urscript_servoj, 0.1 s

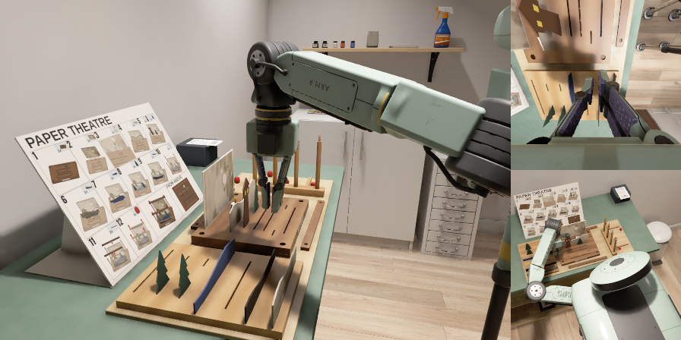R joints -81 106 71 112 68 101 54, 617 152 955, 1 0 -100, -100 0 -1, 8. Torso joints 590. Base. Camera 466 799 1229, 26 -92 -31, -96 -27 0
servoj([-1.4102, 1.8498, 1.2325, 1.9576, 1.1815, 1.7587, 0.9351])
rq_move(238)
set_torso([0.590])
set_base([0.000, 0.000, 0.0000])

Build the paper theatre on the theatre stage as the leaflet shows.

servoj([-1.5343, 1.8333, 1.2479, 1.9630, 1.2026, 1.7578, 1.0626])
rq_move(236)
set_base([0.000, 0.000, 0.0001])
